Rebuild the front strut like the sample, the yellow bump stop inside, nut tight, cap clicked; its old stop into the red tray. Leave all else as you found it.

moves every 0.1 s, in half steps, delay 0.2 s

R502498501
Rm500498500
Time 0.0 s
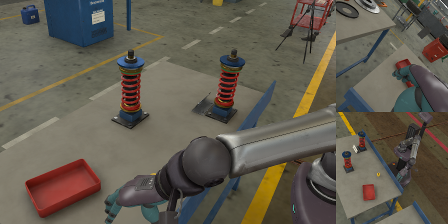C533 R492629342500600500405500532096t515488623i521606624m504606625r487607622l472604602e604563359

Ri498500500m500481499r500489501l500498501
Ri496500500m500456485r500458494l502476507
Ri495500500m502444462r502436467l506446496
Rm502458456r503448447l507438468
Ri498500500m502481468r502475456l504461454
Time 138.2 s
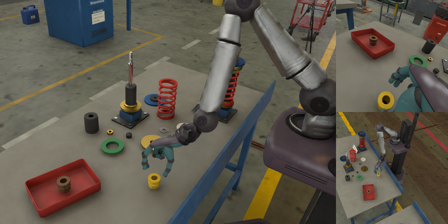C533 R502669425483593467411500545055t515512624i523582625m506582626r490540566l479539560e556544466

hold
R502508501
R500516500
R498530499
R498538499
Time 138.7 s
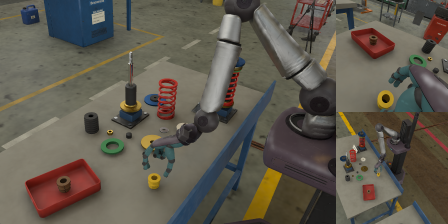C533 R502671425483593467411500545055t515512624i523582625m506582626r490540566l479539560e555545466

R498544499
R498542499
R500532500
R500520500
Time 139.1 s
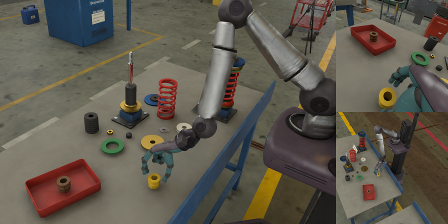C533 R501677425483593467411500545055t515512624i523582625m506582626r490540566l479539560e551551467

hold
hold
hold
Rt500507500i500494500m500494500
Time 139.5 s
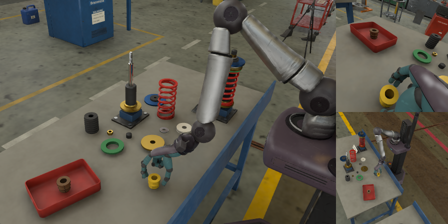C533 R501680425483593467411500545055t515512624i523582625m506582626r490540566l479539560e550554468

Rt500513500i500488500m500488500
Ri500488500m500488500
Rt500503500i500495500m500496500
Rt501503499m500499499r500500499l500500499
Rt501510498i500498499m500497498r500500497l500500497
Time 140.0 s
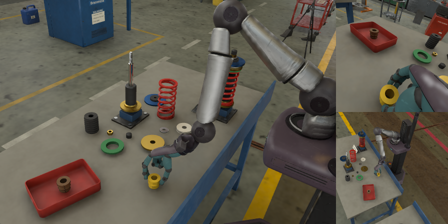C533 R501680425483593467411500545036t515521625i524572626m506572626r490540566l479539560e550554468

Rt501514497i499495499m500495498
Rt501512498r500500497
Rt501513498i499492499m500492498r500500497l501501498
Rl501501498
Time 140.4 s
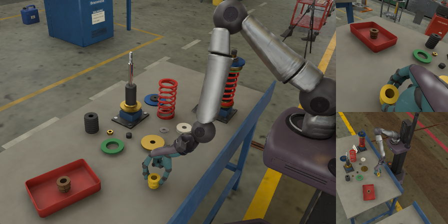C533 R501680425483593467411500545035t515523624i524573625m506572625r490540563l479540557e550554468

Rr500500497l501501498
Rr500500497l500500498
hold
R504498502t501514497r500501497l500500498
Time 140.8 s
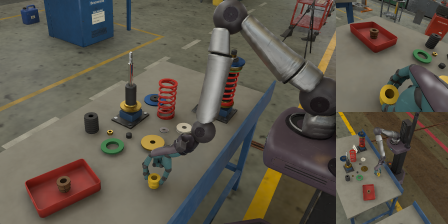C533 R501680425483593467411500545034t515522624i524572625m506571625r490540560l479541555e550554468

R501492507
R497484516500502500500
R492468534500506500500r500501499l500501499
R488454549500508500500
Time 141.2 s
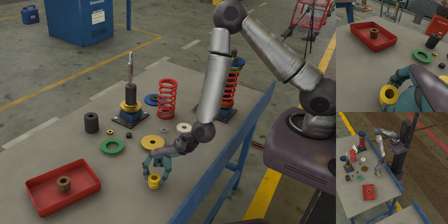C533 R501679425483593467411500545034t515522624i524572625m506571625r490541557l479541552e550553468

R483436571500512500500
R478420586500514500500m500494499r499501499l500501499
R474410597500518500500
R471404603500518500500
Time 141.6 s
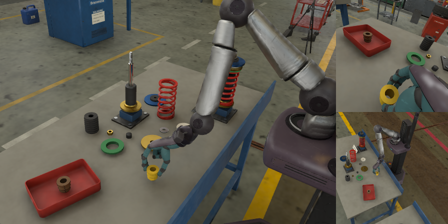C533 R499672433482593467413500549034t515522624i524572625m506571625r490542557l478542552e557544469

R472404606500518500500
R472402606500518500500
R472402606500518500500
R472402606500518500500
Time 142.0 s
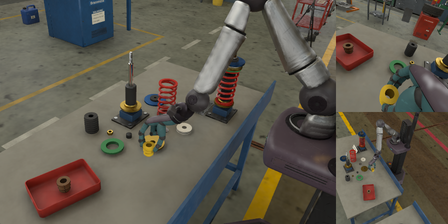C533 R494658449479593469418500557034t515522624i524572625m506571626r490542556l478542551e569532467

R470402607500518500500
R471402605501520503500
R471402605501520503500
R471402603502518501500
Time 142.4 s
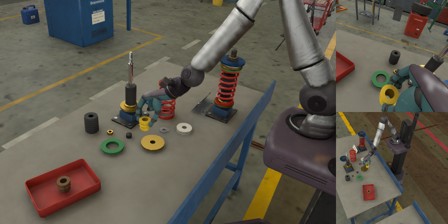C533 R489643466476593472424501565034t515522624i524572625m506571626r490542556l478542551e577524460

R471402605500518500500
R471402605500518500500
R472402606500520500500
R472402606502520501500
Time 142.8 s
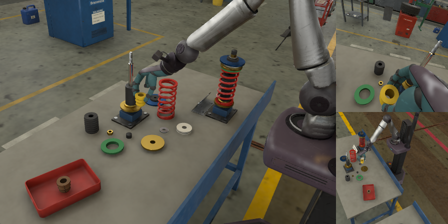C533 R484628483473593474431500573034t515522624i524572625m506571626r490542556l478542551e577521450

R472402606502520501500
R472404606502518501500
R472404606500518500500
R473406604500518500500
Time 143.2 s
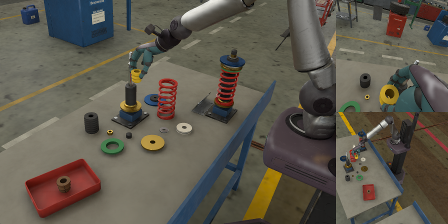C533 R479613499470593478439500580034t515522624i524572625m506571626r490542556l478542551e574521446

R474418597500518500500
R478436588502516501500
R483462571502514501500
R488484554
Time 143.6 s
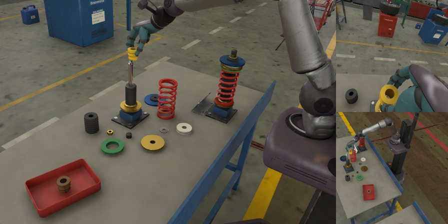C533 R474599516468593480447500585034t515522624i524572625m506571626r490542556l478542551e569525448

R494502534499506502500
R497512518
R501512509
Rt500514497r500501500
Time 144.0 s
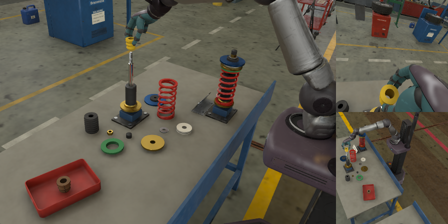C533 R471597524467593482452500588034t515522624i524572625m506571626r490542556l478542551e566528451

hold
hold
R503498499
hold
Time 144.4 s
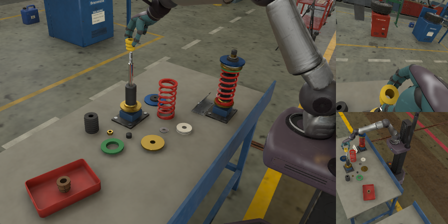C533 R471598525467593482452500588034t514522624i524572625m506571626r490543556l478542551e566528451

hold
R503500499
R503504497
R503514497
R503524497
R503544497
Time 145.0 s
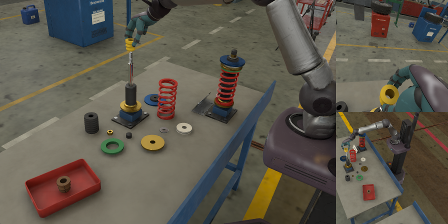C533 R471598524467593482452500588034t514522624i524572625m506571626r490543556l478542551e566528451

R503562499
R503580499
R502590501
R504598500
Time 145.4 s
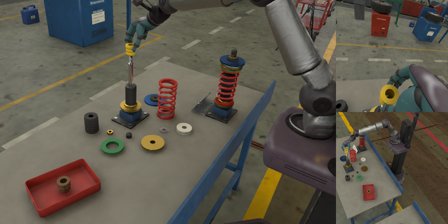C533 R471606524467593482452500588034t514522624i524572625m506571626r490543556l478542551e564530453

R504598502
R503602497
R503596499t503513497
R503586499
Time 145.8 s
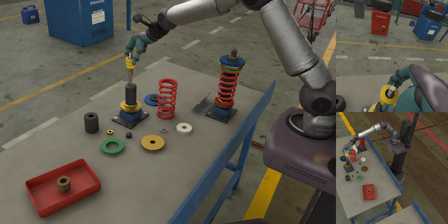C533 R471621524467593482452500588034t514523624i524572625m506572626r490543556l478542551e561534457

R503572499
R503550499
R503532499
hold
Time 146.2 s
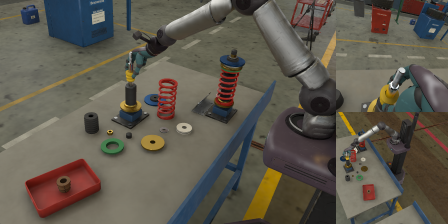C533 R471634524467593482452500588034t515523624i524572626m506572626r490543556l478542551e559539462

hold
hold
hold
Rt501510498i500495499m500495498
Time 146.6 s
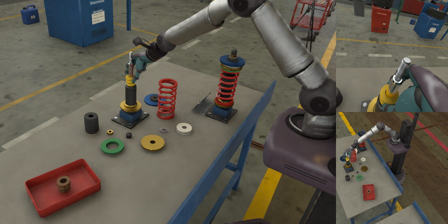C533 R471637524467593482452500588034t515523624i524572626m506572626r490543556l478542551e558539463

Rt500503500i500498500m500498500
Rt500499500i500501500m500501500
Rt500497500i500503500m500503500
Rt500495500i500505500m500505500
Rt500492500i500508500m500508500r500498503l501498503
Rt500494500i500505500m500506500r500497504l501497504
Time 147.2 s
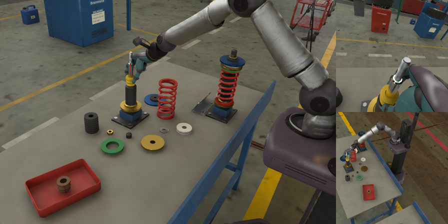C533 R471637524467593482452500588039t515520624i524574626m506574626r490543556l478542551e558539463

Rm500503500r500498506l500498504
Rr500499503l501498503
Rr500500502l501498503
Rr500500502l501499503
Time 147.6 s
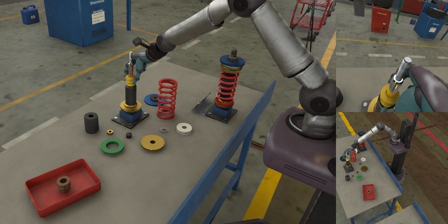C533 R471637524467593482452500588051t515514624i524580626m506580626r490540561l478540555e558539463

Rr500500502
Rr500500502
Rr500500502l500501501
Rr500500502
Rr500500502l500501501
hold
R503496499t500494500i500505500m500505500
R503488499t500491500i500509500m500509500
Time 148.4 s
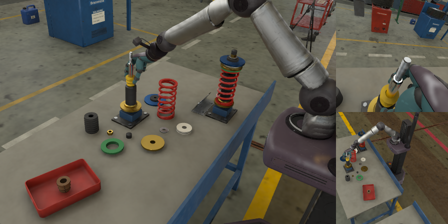C533 R471637524467593482452500588051t515514624i524580626m506580626r490540566l478539559e558539463

R503476499
R503452499t500495500
R502426501e506478466
R502396501
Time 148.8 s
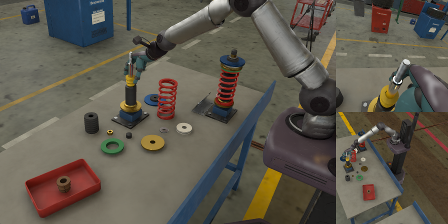C533 R471635524467593482452500588068t515505624i524589626m507589626r490540566l478539559e559538461

R501376498
R492374492500498500500
R481386483500496500500
R459418469500492500500
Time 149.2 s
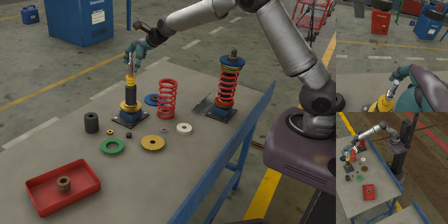C533 R471617524467593482452500588070t515504624i524589626m507589626r490540566l478539559e562533454

R438450456500490500500
R414488442500486500500
R397512430500482500500
R388528422500480500500
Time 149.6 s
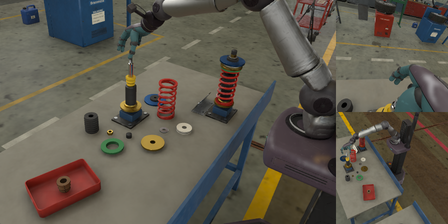C533 R462607518468593481448500585070t515504624i524589626m507589626r490540566l478539559e560533451

R386536421500480500500
R394546427500482500500
R405558433500484500500
R425578446499486502500
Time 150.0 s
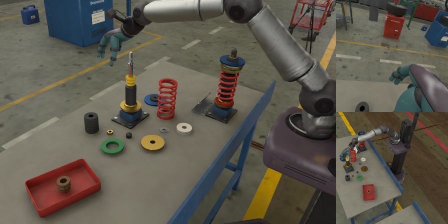C533 R444613506471593477439500579070t515504624i524589626m507589626r490540566l478539559e550543450

R447596462499490502500
R470618479
R487632490
R497642497
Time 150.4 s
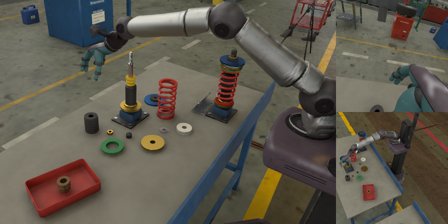C533 R434627499472593475434500575070t515504624i524589626m507589626r490540566l478539559e543554450

R502642501
R504630502
R504612502
R503582499
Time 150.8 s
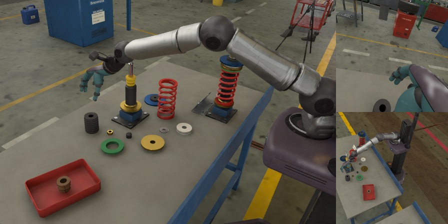C533 R433649498472593475434500575070t515504624i524589626m507589626r490540566l478539559e539565453

R504556500
R504530500
R504514502
hold
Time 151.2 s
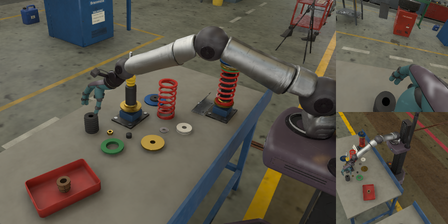C533 R433660498472593475434500575070t515504624i524589626m507589626r490540566l478539559e537571455

hold
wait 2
R503506499
R503516499
R503532499
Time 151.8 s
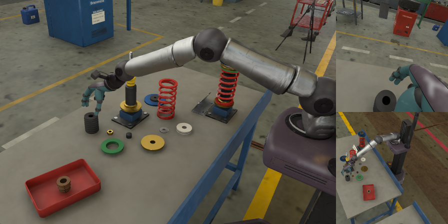C533 R433661498472593475434500575070t515504624i524589626m507589626r490540566l478539559e537572455

R502542501
R504548502
R504546502
R504534500
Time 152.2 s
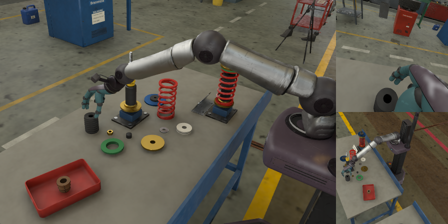C533 R433666498472593475434500575070t515504624i524589626m507589626r490540566l478539559e536576456

R503522499
hold
hold
hold
